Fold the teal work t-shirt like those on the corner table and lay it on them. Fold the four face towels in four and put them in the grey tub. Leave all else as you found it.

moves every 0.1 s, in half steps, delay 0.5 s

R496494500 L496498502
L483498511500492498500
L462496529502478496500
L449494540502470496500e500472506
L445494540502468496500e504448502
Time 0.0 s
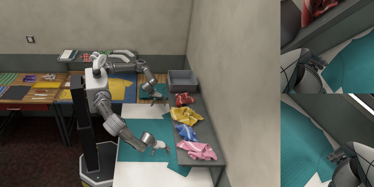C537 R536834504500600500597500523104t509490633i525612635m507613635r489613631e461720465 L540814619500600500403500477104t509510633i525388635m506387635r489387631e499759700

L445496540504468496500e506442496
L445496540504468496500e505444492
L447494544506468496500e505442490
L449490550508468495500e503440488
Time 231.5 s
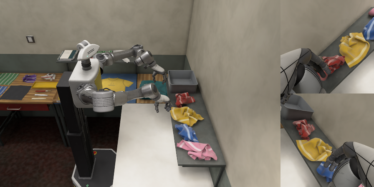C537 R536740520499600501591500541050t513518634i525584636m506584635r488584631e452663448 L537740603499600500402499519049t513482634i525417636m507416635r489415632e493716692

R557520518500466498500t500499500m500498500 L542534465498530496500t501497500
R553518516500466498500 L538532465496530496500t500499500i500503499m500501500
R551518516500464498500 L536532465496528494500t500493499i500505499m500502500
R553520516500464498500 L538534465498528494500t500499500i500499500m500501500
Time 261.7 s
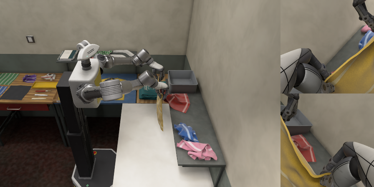C537 R537730543508600503592491537000t517542635i524555636m502552636r488550631e461656460 L537732598516598494408517534000t517459635i525447635m509444636r489449632e495736683

R530514474500520500500t504533484 L545510481500506500500t504466484
R543522463498528500500t504533484 L564516471500508500500t504466484
R545526459498528500500t504533484e523510510 L570518467500508498500t504466484
R529530458500524498500t504533484 L564520465500508498500t504466484
R507534455500520498500t504533484 L554522464500508498500t504466484
R492540450500518498500t504533484 L537530457498508498500t504466484
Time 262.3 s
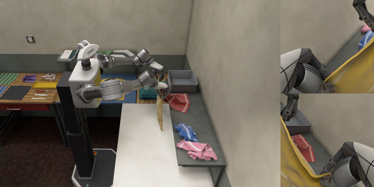C537 R537731543508600503593491535000t517542635i524555636m502552636r488550631e462656460 L538732597516598494408517535000t517459635i525447635m509444636r489449632e495736683

R490542449500516498500t504533484 L522540448498508498500t504467484
R492546448498514500500t504533484 L516548445500508498500t504467484
R494546448498514500500t504533484e499526482 L514550445500508498500t504467484
R492544448500514500500t504533484e495524480 L512550445500508498500t504467484
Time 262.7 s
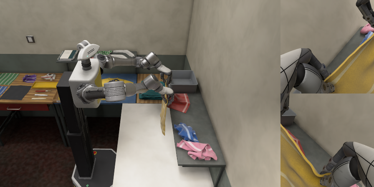C537 R547737534508600501598492516000t517542635i524555636m502552636r488550631e465659461 L553736590515599493410516541000t517459634i525447635m509444636r489449632e498737676

R490538449500512500500t504533484 L508546443t504467484
R488536447498508500500t504533484 L502544440t504467484
R486536445498508500500t504533484 L498542438t504467484
R488536447500508500500t504533484e484542467 L497542436t504467484
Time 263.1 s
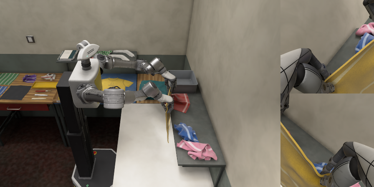C537 R546746523509600500600491504000t517542635i524555636m502552636r488550631e464666455 L559745579515599492413517546000t517459634i525447635m509444636r489449632e500741668

R490536447500508500500t504533484 L497542436t504467484
R493526460t504533484 L499532454t504467484
R495510486t504533484 L497514480t504467484
Rt504533484 Lt504467484
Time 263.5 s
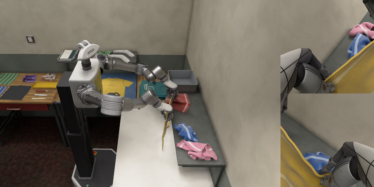C537 R545755512509600500600491496000t517542635i524555636m502552636r488550631e461671449 L561755566515599492415517549000t517459634i525447635m509444636r489449632e501746658

Rt504533484 Lt504467484
Rt504533484 Lt504467484
Rt504533484 L498498500500502500500t504467484
Rt504533484 Lt504467484
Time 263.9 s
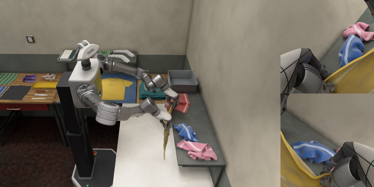C537 R543763500509600499599491491000t517542635i524555636m502552636r488550631e457678443 L561764552515599492415517549000t517459634i525447635m509444636r489449632e501750647

R498498498t504533484 Lt504467484
Rt504533484 Lt504467484
Rt504533484 Lt504467484
Rt504533484 Lt504467484
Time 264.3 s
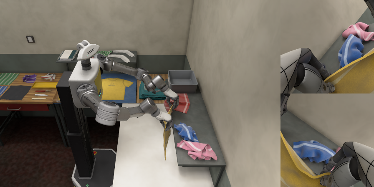C537 R543763501509600499599491491000t517542635i524555636m502552636r488550631e457678443 L561764553515598491415517549000t517459634i525447635m509444636r489449632e501751647

Rt504533484 Lt504467484
Rt504533484 Lt504467484
Rt504533484 Lt504467484
Rt504533484 Lt504467484
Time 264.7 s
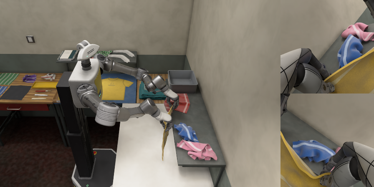C537 R543763500509600499599491491000t517542635i524555636m502552636r488550631e457679443 L561764552515599492415517550000t517459634i525447635m509444636r489449632e501750647

Rt504533484 Lt504467484
Rt504533484 Lt504467484
Rt504533484 Lt504467484
R498498502t504533484 Lt504467484
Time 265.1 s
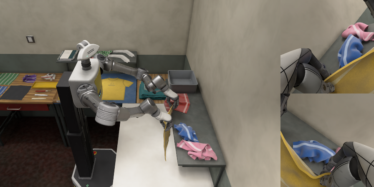C537 R543763500509600499599491491000t517542635i524555636m502552636r488550631e457679443 L561764552515599491415517550000t517459634i525447635m509444636r489449632e501750647

Rt504533484 Lt504467484
Rt504533484 Lt504467484
Rt504533484 Lt504467484
Rt504533484 Lt504467484
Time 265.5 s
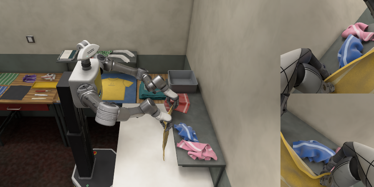C537 R543763500509600499599491491000t517542635i524555636m502552636r488550631e457679443 L561764552515599491415517550000t517459634i525447635m509444636r489449632e501750647

Rt504533484 Lt504467484
Rt504533484 Lt504467484
Rt504533484 Lt504467484
Rt504533484 Lt504467484
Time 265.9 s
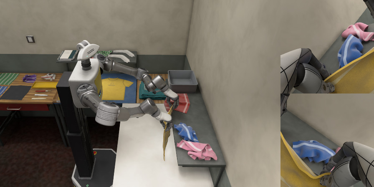C537 R543763500509600499599491491000t517542635i524555636m502552636r488550631e457679443 L561764552515599491415517550000t517459634i525447635m509444636r489449632e501750647

Rt504533484 Lt504467484
Rt504533484 Lt504467484
Rt504533484 Lt504467484
Rt504533484 Lt504467484
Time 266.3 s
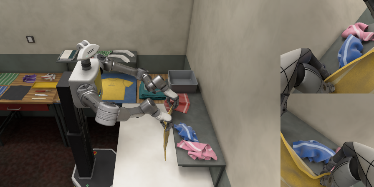C537 R543763500509600499599491491000t517542635i524555636m502552636r488550631e457679443 L561764552515599491415517550000t517459634i525447635m509444636r489449632e501750647

Rt504533484 Lt504467484
Rt504533484 Lt504467484
Rt504533484 Lt504467484
Rt504533484 Lt504467484
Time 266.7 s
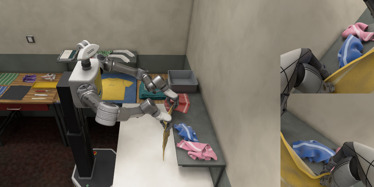C537 R543763500509600499599491491000t517542635i524555636m502552636r488550631e457679443 L561764552515599491415517550000t517459634i525447635m509444636r489449632e501750647

Rt504533484 Lt504467484
Rt504533484 Lt504467484
Rt504533484 Lt504467484
Rt504533484 Lt504467484
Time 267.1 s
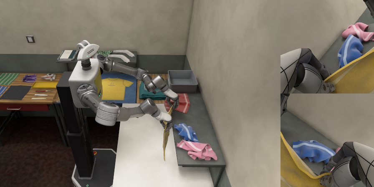C537 R543763500509600499599491491000t517542635i524555636m502552636r488550631e457679443 L561764552515599491415517550000t517459634i525447635m509444636r489449632e501750647

Rt504533484 Lt504467484
Rt504533484 Lt504467484
Rt504533484 Lt504467484
Rt504533484 Lt504467484
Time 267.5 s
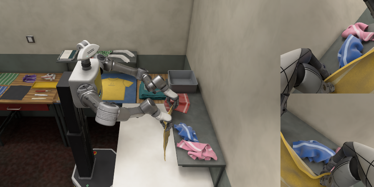C537 R543763500509600499599491491000t517542635i524555636m502552636r488550631e457679443 L561764552515599491415517550000t517459634i525447635m509444636r489449632e501750647

R496498504t504533484 L498498506t504467484
R498498522500496500500t504533484 L500502522500496502500t504467484
R499498542500490500500t504533484 L501508544502494504500t504467484
R500496552500488500500t504533484 L502512556502494506500t504467484
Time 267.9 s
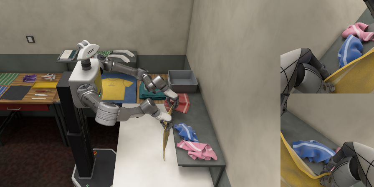C537 R543763500509600499599491491000t517542635i524555636m502552636r488550631e457679443 L561764552515599491415517550000t517459634i525447635m509444636r489449632e501750647

R500496554500488500500t504533484 L504512558503494508500t504467484e495498536
R498498552500488500500t504533484 L504512556503492508500t504467484
R498498550500486500500t504533484 L502512554504492506500t504467484
R498500550500486500500t504533484e532498526 L502518550505494508500t504467484
R500504550500488498500t504533484e534498528 L499524546505494510500t504467484
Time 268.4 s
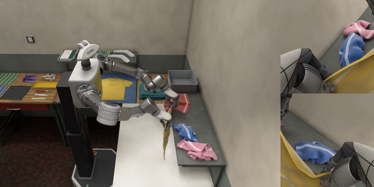C537 R543763504508600500599492495000t517542635i524555636m502552636r488550631e459679444 L561765556514599493414516548000t517459634i525447635m509444636r489449632e501751650

R500508550500488498500t504533484 L501530546505492510500t504467484
R499514548500488500500t504533484 L499534544505492510500t504467484
R499520544500490500500t504533484 L498540534505494508500t504467484
R499524536500492500500t504533484 L498542522t504467484
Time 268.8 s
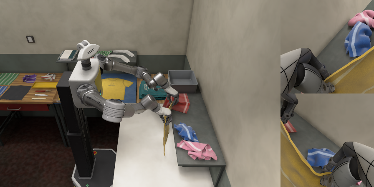C537 R543763516508600500600492504000t517542635i524555636m502552636r488550631e465678448 L563769568509599495411510543000t517459634i525447635m509444636r489449632e499752658

R498518522t504533484 L497528510500500502500t504467484
Rt504533484 Lt504467484
Rt504533484 L498498500t504467484
Rt504533484 Lt504467484
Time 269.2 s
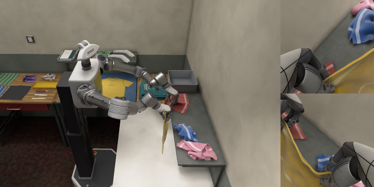C537 R544766526509600501599491513000t517542635i524555636m502552635r488550631e471679453 L563775578502600499408503539000t517459634i525447635m509444636r489449632e497753663

Rt504533484 Lt504467484
Rt504533484 Lt504467484
Rt504533484 Lt504467484
R498498504t504533484 L498498502t504467484
